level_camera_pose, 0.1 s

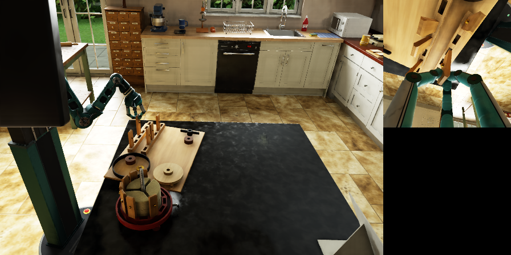R -298 781 1371, 5 98 17, -97 0 25, 5, tips 0 -19 153, 6 3 149, -6 4 148. Base. Camera 952, 1 53 85, 100 -2 0
R426695593505598517403500525005t500500500i500500500m500500500 B500500500

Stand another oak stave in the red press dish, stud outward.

R426694593504599517403500525016t500533479i481482482m518484484
